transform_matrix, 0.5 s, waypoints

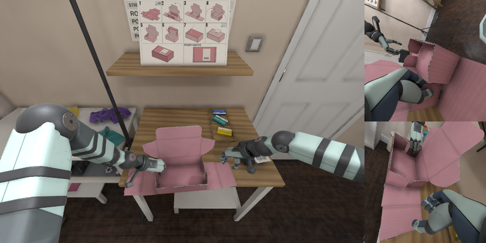R 482 -217 878, -9 -4 -99, 66 75 -9, 35, tips 13 16 104, 18 64 105, 3 64 105, -11 64 102. L 482 113 824, 34 1 -94, -2 100 0, 0, tips 13 -35 104, 16 -46 105, 3 -44 105, -10 -42 102. Base. Head 0 42. Camera 138 -1 1456, 74 0 -67, 0 -100 0
right matrix: -0.750 0.655 -0.094 0.482 0.660 0.750 -0.039 -0.217 0.045 -0.091 -0.995 0.878; gripper: 0.035; thumb: 0.013 0.016 0.104; index: 0.018 0.064 0.105; middle: 0.003 0.064 0.105; ring: -0.011 0.064 0.102
left matrix: -0.938 -0.024 0.345 0.482 -0.021 1.000 0.011 0.113 -0.345 0.003 -0.939 0.824; gripper: 0.000; thumb: 0.013 -0.035 0.104; index: 0.016 -0.046 0.105; middle: 0.003 -0.044 0.105; ring: -0.010 -0.042 0.102
base: 0.000 0.000 0.000
head: 0.002 0.732

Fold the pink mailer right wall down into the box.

right matrix: -0.327 0.931 -0.162 0.514 0.944 0.329 -0.019 -0.211 0.036 -0.160 -0.987 0.864; gripper: 0.036; thumb: 0.013 0.015 0.104
left matrix: -0.940 -0.024 0.340 0.481 -0.022 1.000 0.011 0.114 -0.340 0.003 -0.940 0.821; thumb: 0.018 -0.063 0.088; index: 0.017 -0.028 0.096; middle: 0.004 -0.036 0.101; ring: -0.010 -0.039 0.100
